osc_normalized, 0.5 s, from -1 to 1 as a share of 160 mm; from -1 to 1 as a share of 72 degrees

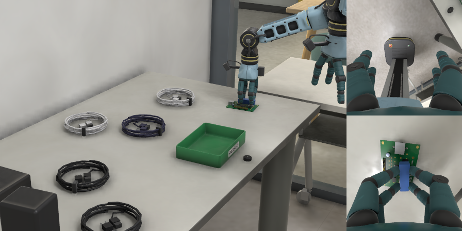R 319 -686 26, 0 0 -100, -52 -85 0, 12, tips 19 -14 130, 19 15 131, -19 14 131, -19 -14 131. L 343 -65 283, 0 0 -100, 0 -100 0, 112, tips 19 66 131, 19 -66 131, -19 -66 131, -19 66 131. Camera 1026 1110 743, -22 -90 -38, -97 23 1

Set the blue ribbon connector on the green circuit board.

[0.001, 0.001, -0.009, 0.000, 0.000, 0.000, 0.69, 0.000, -0.092, 0.031, 0.000, 0.136, 0.052, 0.000, 0.132, 0.051, 0.000, -0.132, 0.050, 0.000, 0.000, 0.000, 0.000, 0.000, 0.000, -1.00, 0.000, 0.000, 0.000, 0.000, 0.000, 0.000, 0.000, 0.000, 0.000, 0.000, 0.000, 0.000]
